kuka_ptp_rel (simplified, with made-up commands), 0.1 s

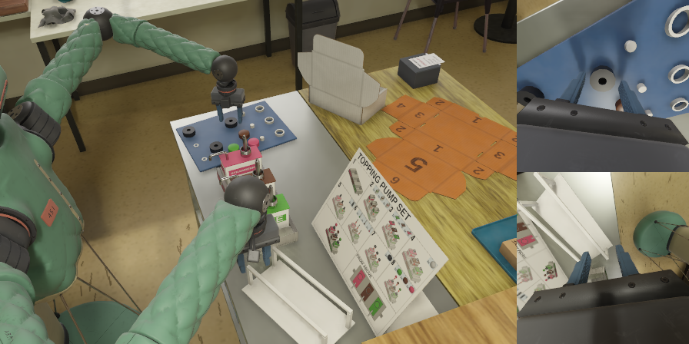R joints 119 61 -108 120 -74 90 -42, 640 -299 202, 0 0 -100, -99 -17 0, 46. L joints 117 73 -123 114 93 -80 106, 662 481 34, 0 0 -100, 93 -38 0, 61. Torso joints 520. Camera 597 -959 1082, 8 73 -68, 99 -16 -6

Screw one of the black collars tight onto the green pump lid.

R: PTP_REL {A1 -0.04, A2 0.02, A3 -0.03, A4 0.04, A5 -0.06, A6 -0.05, A7 0.02}
L: PTP_REL {A1 -1.89, A2 0.27, A3 1.84, A4 0.00, A5 -0.55, A6 -0.26, A7 0.06}
